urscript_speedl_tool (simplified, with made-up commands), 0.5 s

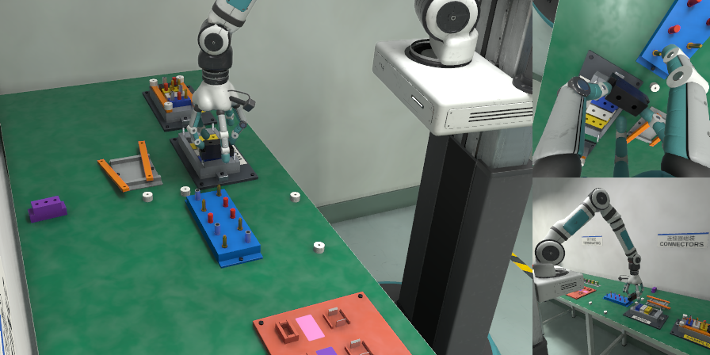R -92 766 1383, 0 100 -1, -100 0 1, 53, tips 0 -36 147, 89 -29 145, 22 31 147, -17 23 144, -89 -29 145. Base. Camera 884, 2 53 85, 100 -3 0

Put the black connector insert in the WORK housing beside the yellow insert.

speedl(in_tool([-0.232, 0.077, 0.001, 0.00, 0.00, -0.13]), a=5)
rq_move(190)
set_thumb([0.000, 0.002, -0.002])
set_index([0.012, -0.004, -0.005])
set_middle([-0.002, -0.001, -0.001])
set_ring([-0.002, 0.001, 0.000])
set_little([-0.014, -0.004, -0.006])
set_base([0.000, 0.000, 0.000])
